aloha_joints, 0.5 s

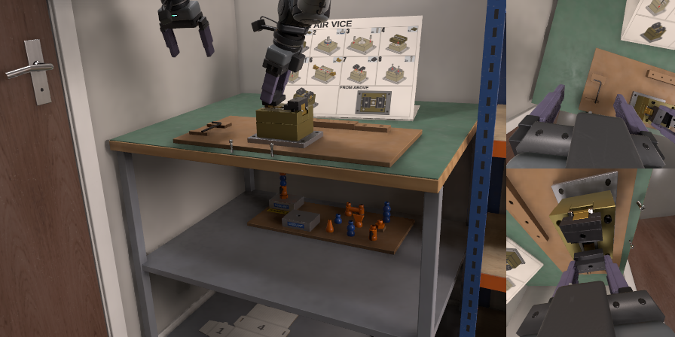R joints -22 4 -30 96 -18 -56 132, 240 29 125, 12 40 -91, -99 0 -13, 50. L joints -44 9 -1 127 -1 -61 15, 257 270 221, 37 4 -93, 11 -99 0, 94. Torso joints 714. Base. Camera -798 -549 341, 80 50 -32, 51 -86 -6
[-0.776, 0.152, -0.017, 2.216, -0.011, -1.058, 0.257, 1.00, -0.382, 0.065, -0.517, 1.678, -0.312, -0.979, 2.312, 0.53, 0.714, 0.000, 0.000, 0.000]

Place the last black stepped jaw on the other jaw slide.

[-0.776, 0.152, -0.018, 2.216, -0.011, -1.058, 0.258, 1.00, -0.377, 0.041, -0.489, 1.665, -0.353, -1.007, 2.325, 0.42, 0.714, 0.000, 0.000, 0.000]
